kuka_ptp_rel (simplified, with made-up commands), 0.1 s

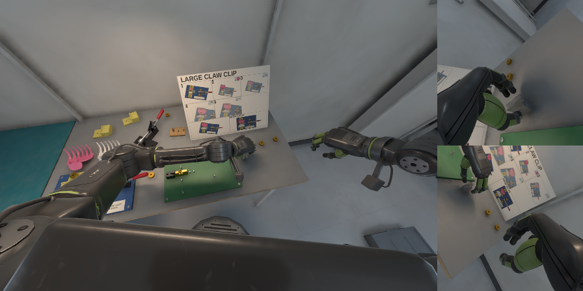R joints 56 97 -71 130 76 -29 -11, 390 -329 178, 28 -9 -96, 69 71 13, 23, tips 15 28 125, 24 66 125, 6 66 125, -10 40 66, -21 39 59. L joints 48 21 -82 104 16 -50 32, 440 -84 43, 30 -8 -95, -52 82 -24, 35, tips 15 -21 124, 24 -71 126, 7 -71 126, -10 -40 66, -21 -39 59. Torso joints 454. Base. Head 5 56. Camera 93 4 611, 56 5 -83, 9 -100 0

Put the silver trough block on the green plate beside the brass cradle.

R: GRIP(23.4)
L: PTP_REL {A1 -0.66, A2 -0.08, A3 -0.10, A4 -0.74, A5 -0.70, A6 0.77, A7 0.02}
L: GRIP(31.1)
L: SET_thumb({thumb_x 0.0, thumb_y 2.6, thumb_z 1.0})
L: SET_index({index_x 1.0, index_y -2.5, index_z 0.0})
L: SET_middle({middle_x 0.0, middle_y -1.6, middle_z 1.0})
L: SET_ring({ring_x 0.0, ring_y 0.0, ring_z 2.0})
